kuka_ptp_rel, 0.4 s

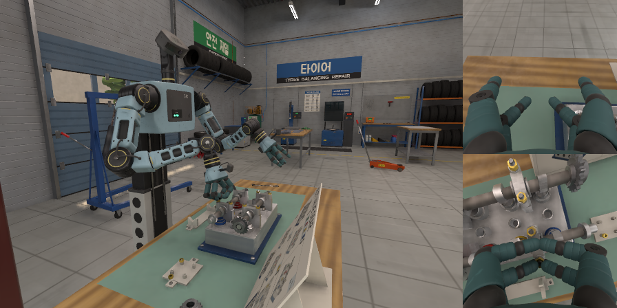R joints 7 32 -27 117 17 -93 140, 442 -218 146, 32 -8 -94, -26 -97 0, 0, tips 19 -6 107, 19 6 107, -19 9 109, -19 -10 109. L joints 23 10 -31 102 -5 -79 123, 592 115 246, 70 3 -71, 2 -100 -2, 112, tips 19 66 131, 19 -66 131, -19 -22 132, -19 23 131. Torso joints 865. Base. Camera 806 -949 463, -40 90 -17, 91 41 -1

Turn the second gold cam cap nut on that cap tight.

R: PTP_REL {A1 0.06, A2 -0.25, A3 -0.16, A4 -0.08, A5 -0.60, A6 -0.42, A7 1.11}
R: GRIP(0.5)
R: SET_thumb({thumb_x 0.0, thumb_y -5.4, thumb_z 3.9})
R: SET_index({index_x 0.0, index_y 7.6, index_z 5.1})
R: SET_middle({middle_x 0.0, middle_y 7.1, middle_z 5.9})
R: SET_ring({ring_x 0.0, ring_y -5.9, ring_z 5.9})
L: PTP_REL {A1 0.01, A2 0.03, A3 0.05, A4 -0.05, A5 0.05, A6 0.07, A7 -0.03}
